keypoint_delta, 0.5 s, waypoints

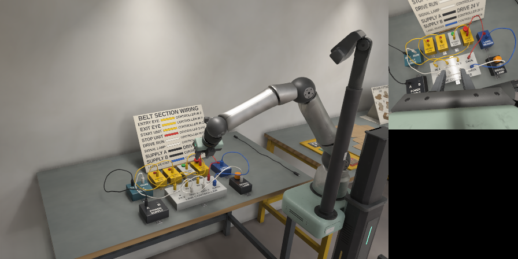R 55 648 1232, -20 83 53, 94 1 33, 36. Base. Camera 882, 1 39 92, 100 -3 0

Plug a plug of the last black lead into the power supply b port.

R602461612532539411531538413 B500500500
